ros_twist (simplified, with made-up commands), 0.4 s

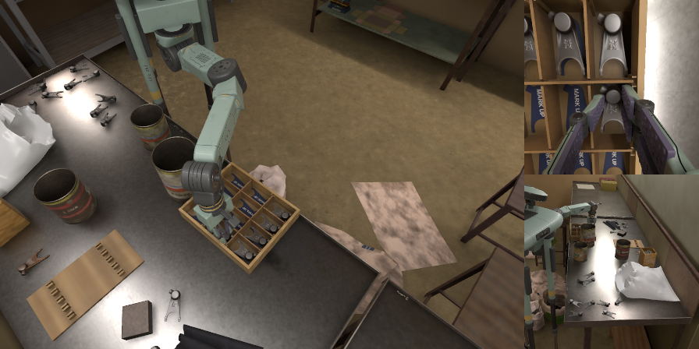R 918 -60 41, 13 6 -99, 46 -89 0, 28. Base. Camera 1289 -87 840, -53 20 -82, 37 93 -1

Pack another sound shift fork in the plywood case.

twist: {linear: {x: -0.001, y: 0.000, z: 0.055}, angular: {x: 0.00, y: 0.00, z: 0.00}}
gripper: {position: 0.021}
cmd_vel: {linear: {x: 0.000, y: 0.000}, angular: {z: 0.000}}
